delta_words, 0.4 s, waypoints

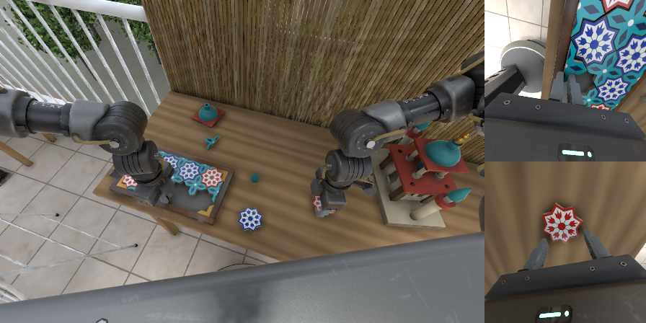R 229 615 252, 0 100 0, -2 0 -100, 69. L -226 600 260, 0 100 0, 32 0 95, 9. Base. Head -8 57. Camera 648, 0 84 54, 100 0 0

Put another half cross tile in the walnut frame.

R left 2 down 3 away 1 ccw 1 L down 2 close 9
